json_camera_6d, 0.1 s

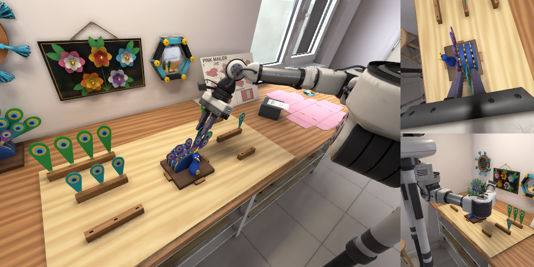R 6 -14 653, -48 84 26, -59 -53 61, 20. Base. Camera 527, 8 -80 -59
{"arm": {"position": [0.006, -0.014, 0.653], "rotation": [-0.653, -0.138, -0.745, -0.590, -0.525, 0.614], "gripper": 0.020}, "base": [0.000, 0.000, 0.000]}

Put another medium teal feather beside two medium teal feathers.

{"arm": {"position": [0.025, -0.039, 0.653], "rotation": [-0.665, -0.116, -0.737, -0.590, -0.523, 0.615], "gripper": 0.020}, "base": [0.000, 0.000, 0.000]}
